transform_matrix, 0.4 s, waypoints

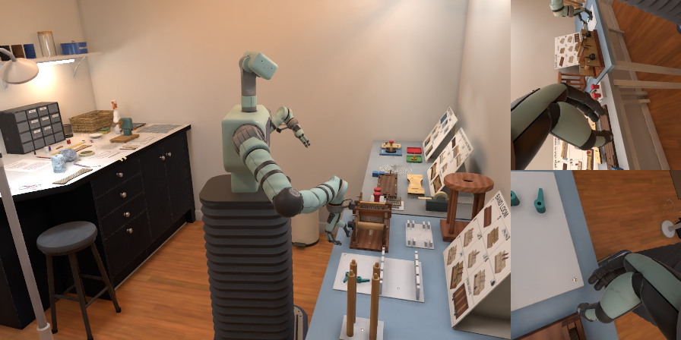R 366 -252 60, 56 14 -82, -77 -26 -58, 30, tips 13 18 104, 20 60 105, 5 61 105. L 234 485 222, 50 18 -84, -37 93 -3, 23, tips 13 -22 105, 20 -57 106, 6 -57 105. Base. Camera 236 -1624 818, -13 94 -33, 99 11 -6
right matrix: 0.297 -0.774 0.560 0.366 -0.954 -0.262 0.143 -0.252 0.036 -0.577 -0.816 0.060; gripper: 0.030; thumb: 0.013 0.018 0.104; index: 0.020 0.060 0.105; middle: 0.005 0.061 0.105
left matrix: -0.780 -0.370 0.505 0.234 -0.326 0.929 0.178 0.485 -0.535 -0.025 -0.845 0.222; gripper: 0.023; thumb: 0.013 -0.022 0.105; index: 0.020 -0.057 0.106; middle: 0.006 -0.057 0.105
base: 0.000 0.000 0.000

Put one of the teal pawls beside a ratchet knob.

right matrix: 0.520 -0.823 0.229 0.387 -0.853 -0.514 0.090 -0.365 0.044 -0.242 -0.969 0.056; thumb: 0.013 0.019 0.104; middle: 0.005 0.061 0.106
left matrix: -0.780 -0.370 0.505 0.234 -0.326 0.929 0.178 0.485 -0.535 -0.026 -0.845 0.222; thumb: 0.013 -0.021 0.105
